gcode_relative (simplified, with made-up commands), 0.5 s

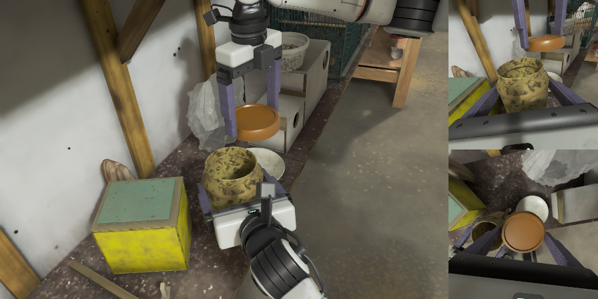R 592 -170 198, 0 0 -100, -32 -95 0, 113. L 589 -58 110, 66 -70 -26, -73 -68 -1, 118. Camera 324 369 583, 43 -67 -61, -87 -48 -9

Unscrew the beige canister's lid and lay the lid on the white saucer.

T1 G91 G1 X20.4 Y-38.1 Z-63.7 A-0.2 B0.5 C-36.2 S86.0
T2 G91 G1 X0.0 Y0.0 Z0.0 A0.0 B0.0 C0.0 S107.8
